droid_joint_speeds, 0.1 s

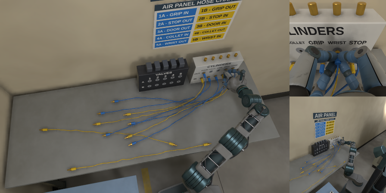R joints -12 79 37 70 -53 15 121, 687 -383 118, 90 -14 -41, -40 -65 -65, 9, tips 0 -14 154, 14 0 154, 0 14 154, -13 0 155. Torso joints 382. Base. Camera 176 332 1226, 43 -16 -89, -33 -94 1

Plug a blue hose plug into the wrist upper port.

[0.01, -0.04, 0.02, -0.02, 0.03, 0.00, 0.01, 1.00, 0.000, 0.000, 0.000, 0.000, 0.000, 0.000, 0.000, 0.000, 0.000, 0.000, 0.000, 0.000, 0.000, 0.000, 0.000, 0.00]
